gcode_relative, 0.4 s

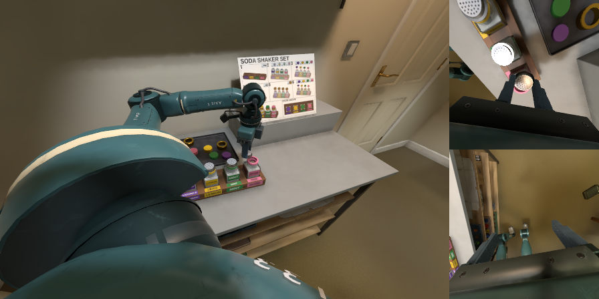R 516 -220 280, 0 0 -100, 0 -100 0, 110. L 399 363 143, 0 -1 -100, 87 50 0, 34. Base. Head 54 40. Camera 80 69 509, 45 62 -64, 81 -59 0

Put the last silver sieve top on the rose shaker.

T2 G91 G1 X9.3 Y-17.4 Z-1.2 A0.3 B0.1 C0.0 S24.2
